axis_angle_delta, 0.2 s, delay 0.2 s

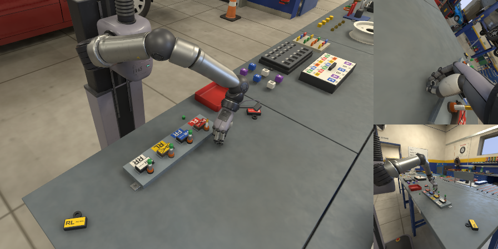R 520 23 866, -1 -1 -100, 19 -98 0, 9, tips 13 27 105, 21 49 106, 5 49 105, -9 36 47. Base. Camera 852 -548 1524, -49 55 -68, 72 69 4

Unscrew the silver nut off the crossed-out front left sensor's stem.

position: 0.0 0.0 0.4; rotation: 0.16 0.17 -0.97 0.1; gripper: 2.9; thumb: 0.0 -1.0 -0.1; index: -0.1 1.2 -0.1; middle: 0.0 1.2 0.0; ring: 0.0 -0.1 0.4
base: 0.0 0.0 0.0
